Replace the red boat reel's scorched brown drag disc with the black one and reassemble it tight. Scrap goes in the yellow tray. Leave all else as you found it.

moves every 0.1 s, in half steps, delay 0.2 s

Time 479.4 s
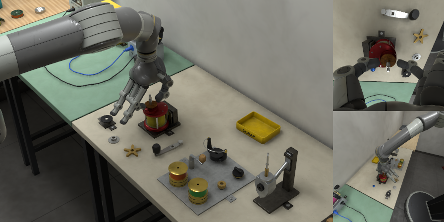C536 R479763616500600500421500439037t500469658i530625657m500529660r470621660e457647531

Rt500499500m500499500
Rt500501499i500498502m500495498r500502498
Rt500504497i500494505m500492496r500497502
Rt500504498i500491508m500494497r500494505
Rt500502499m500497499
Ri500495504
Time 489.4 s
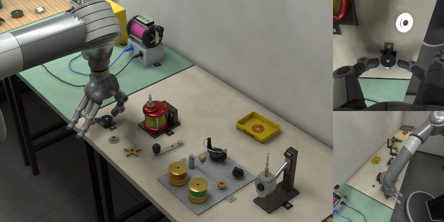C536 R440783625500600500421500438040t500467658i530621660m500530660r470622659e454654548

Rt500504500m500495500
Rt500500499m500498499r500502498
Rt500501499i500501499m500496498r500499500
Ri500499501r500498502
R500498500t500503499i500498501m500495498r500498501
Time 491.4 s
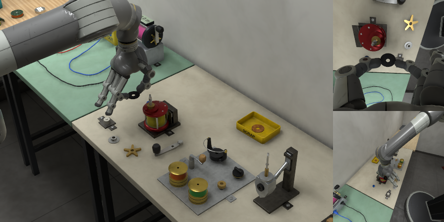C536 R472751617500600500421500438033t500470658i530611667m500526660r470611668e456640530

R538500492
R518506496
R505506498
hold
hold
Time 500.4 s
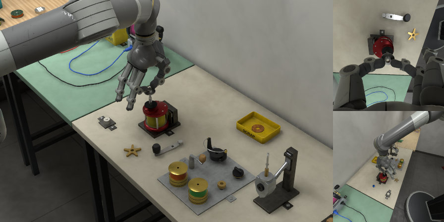C536 R479748616499600500421499438012t500480658i530595676m500515660r470594676e456640528

R500500500
hold
hold
R500506500
R497512499
R497512499
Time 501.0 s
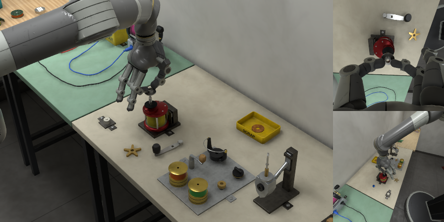C536 R479749616500600500421500438012t500480658i530595676m500515660r470594676e456640529

R500512500
R500514500
R498516501e504516498
R498518501
R500520500
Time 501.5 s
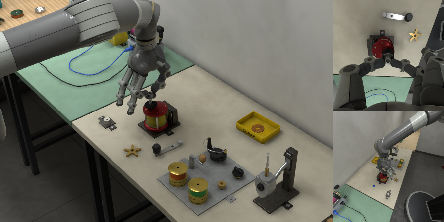C536 R479753616500600500421500438012t500480658i530595676m500515660r470594676e457642529

R500522500
R500524500
R500518500
R500512500
R500508500
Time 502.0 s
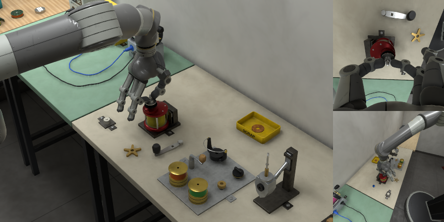C536 R479759616500600500421500438012t500480658i530595676m500515660r470594676e457646530

R500506500
hold
hold
Rt500504498m500494497
R500500500t500501500m500499500
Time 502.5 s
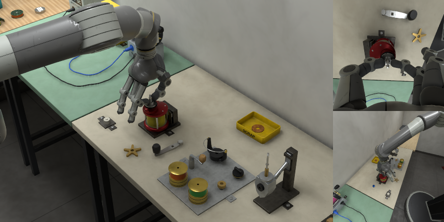C536 R479760616500600500421500438013t500479658i530595676m500515660r470594676e457647530

Rt500498500m500501500
Rt500497500m500503500
R500494500t500495500m500505500
R499484498t500492500i500508496m500509500r500509496
R498464496t500488500i500517491m500514500r500516492
R494448492t500491500i500520488r500517491e495468483
R487444480i500519487r500516489e493462470
R479454463500502500500t500498500r500514489
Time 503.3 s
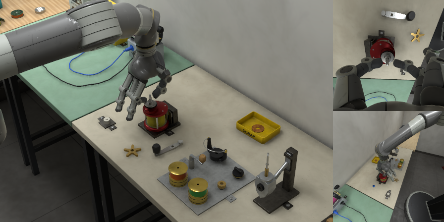C536 R479755615500600500421500438034t500470658i530607671m500527660r470606671e456642528

R471484449i500508493r500511491
R465516441i500504496
R465546441i500503497r500504497e504506459
R467566447i500503497e509522465
R470578452e511532475
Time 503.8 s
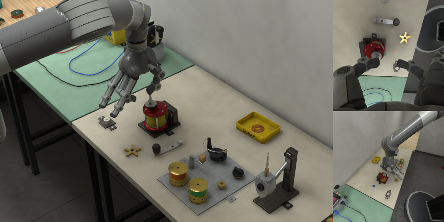C536 R471750603501600500421501439042t500466658i530620661m500532660r470623658e455635516

R472580458500502500500e511534484
R479578463i500503497e510536489
R483570471e510538493
R487554482i500503497
R493534490i500503497
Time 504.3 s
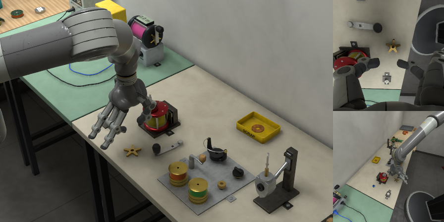C536 R464773590500600500420500440042t500466658i530618662m500532660r470625657e458644512

R498516496i500503497
hold
hold
hold
Ri500506495
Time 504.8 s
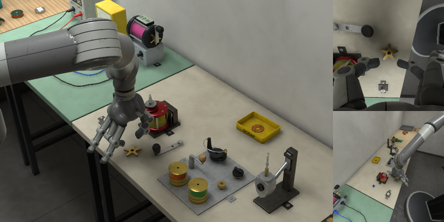C536 R463778589500600500420500440042t500466658i530616665m500532660r470625657e459647512

hold
hold
R497510499i500505496
R496522500i500505496
R498530501i500505496
R500530500i500504496e505526502
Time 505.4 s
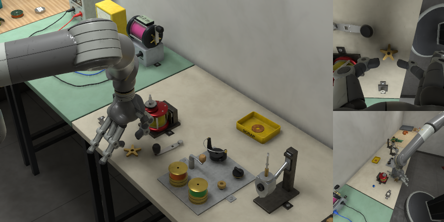C536 R462780589500600500420500440042t500466658i530621660m500532660r470625657e459648513

R499528498
R500524500i500503497
R498516501
R498510501i500505496
hold
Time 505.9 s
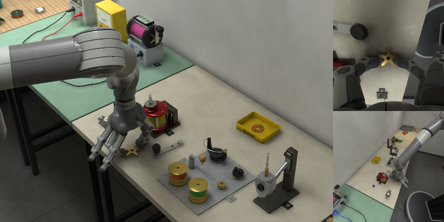C536 R462787589500600500420500440042t500466658i530622660m500532660r470625657e460654514

Ri500502498
hold
hold
Rt500509500m500492500
Rt500513500m500488500
Rt500512500m500488500
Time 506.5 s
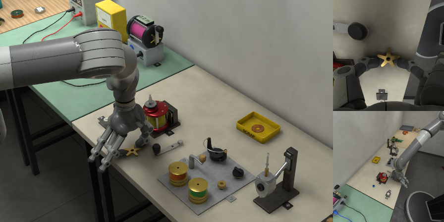C536 R462788589500600500420500440039t500468658i530625657m500530660r470625657e460654514

Rt500509500m500489500
Rt500496499m500498499r500499501
Rt500499497i500495504m500494496r500494505
Rt500503496i500493506m500489493r500493506
Rt500506496i500493506r500492506
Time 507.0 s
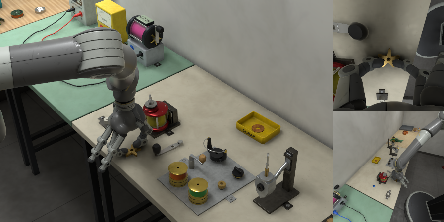C536 R462788589500600500420500440021t500474657i530622659m500519659r470622659e460654514

Rt500509497i500492506m500488496r500492506
R500498500i500492506r500492506
R500494500t500509497i500492506r500492505
R500492500t500510496i500492505m500487494r500492505
R500488500i500492505m500486494r500492505
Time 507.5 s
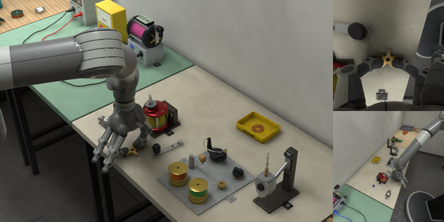C536 R462788589500600500420500440019t500476657i530612667m500518659r470611668e460654514

R500482500i500493504r500492505
R503466501i500493504r500492505
R504444505i500494503r500493504e492464488
R508422514e490456491
R511410524i500496502r500498501e487448495
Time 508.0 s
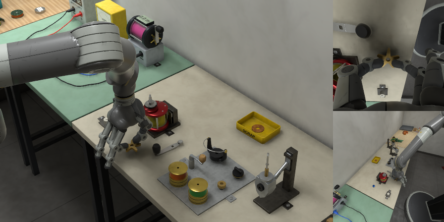C536 R463779589501600500420501440019t500476658i530600674m500518660r470599675e459648512

R518406536e486452508
R526412550499498503500
R535426563
R540440574e498496549
R540458576500498500500e501510556
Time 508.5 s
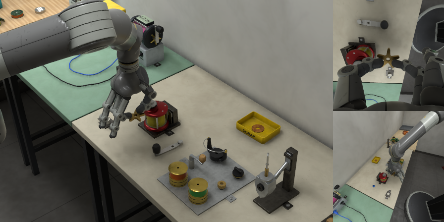C536 R469755600500600500421500439019t500476658i530597676m500518660r470597676e456636516

R538480571e502520558
R529496555e501522548
R516506532e501518528
R508506512
R503502503
